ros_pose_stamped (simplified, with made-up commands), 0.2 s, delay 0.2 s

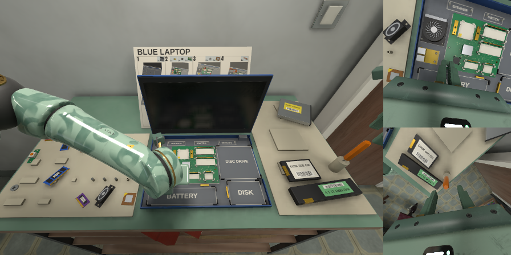R 423 -476 190, 1 0 -100, 86 -50 1, 48. L 386 57 36, 40 0 -91, -1 -100 0, 6. Base. Head -1 47. Camera 151 -1 508, 68 -1 -73, -1 -100 0
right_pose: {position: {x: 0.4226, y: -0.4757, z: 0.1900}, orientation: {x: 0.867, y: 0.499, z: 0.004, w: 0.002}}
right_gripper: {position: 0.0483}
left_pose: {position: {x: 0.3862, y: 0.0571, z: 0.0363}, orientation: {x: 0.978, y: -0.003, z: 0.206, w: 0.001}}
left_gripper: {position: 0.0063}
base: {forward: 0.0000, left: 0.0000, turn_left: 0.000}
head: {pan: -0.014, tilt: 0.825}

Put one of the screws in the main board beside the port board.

right_pose: {position: {x: 0.4226, y: -0.4756, z: 0.1901}, orientation: {x: 0.867, y: 0.499, z: 0.003, w: 0.002}}
left_pose: {position: {x: 0.3862, y: 0.0568, z: 0.0322}, orientation: {x: 0.979, y: 0.001, z: 0.206, w: 0.000}}
left_gripper: {position: 0.0050}
head: {pan: -0.016, tilt: 0.826}
